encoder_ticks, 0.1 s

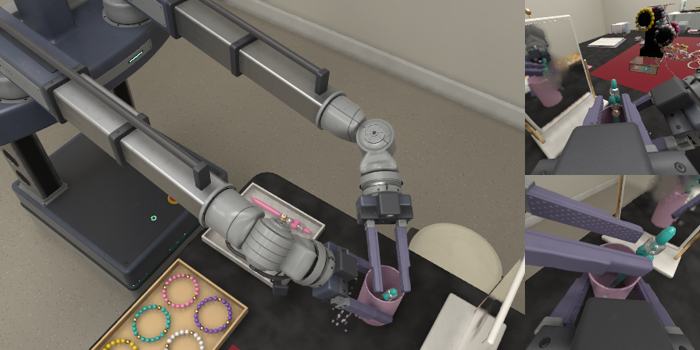R joints 5 155 177 38 -51 -51, 939 -134 49, 67 42 -61, 53 -85 -1, 63. L joints -10 173 197 64 -46 -72, 947 -145 120, 57 -76 -31, -80 -60 -1, 30. Torso joints 446. Camera 985 -526 800, -37 50 -78, 80 59 0
2105,155,177,2483,1467,1467,63,1933,173,197,2780,1528,1230,30,446

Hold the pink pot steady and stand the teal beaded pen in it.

2104,156,177,2476,1464,1472,80,1949,165,189,2792,1516,1218,30,448
